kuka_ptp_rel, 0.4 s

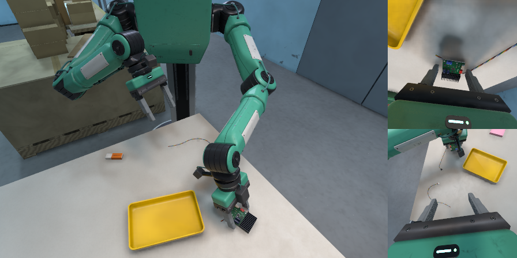R joints 65 20 -51 106 -117 93 16, 601 6 216, 31 41 -86, 81 -59 0, 79. L joints 69 14 -63 46 -141 87 -100, 830 246 19, 22 31 -93, -80 60 1, 68. Torso joints 587. Camera 1131 130 617, -74 -3 -67, -4 100 0

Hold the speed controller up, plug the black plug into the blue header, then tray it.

R: PTP_REL {A1 0.00, A2 -0.01, A3 -0.01, A4 -0.08, A5 0.00, A6 -0.02, A7 -0.05}
L: PTP_REL {A1 -0.24, A2 -0.15, A3 -0.17, A4 -0.39, A5 -0.03, A6 -0.49, A7 0.05}
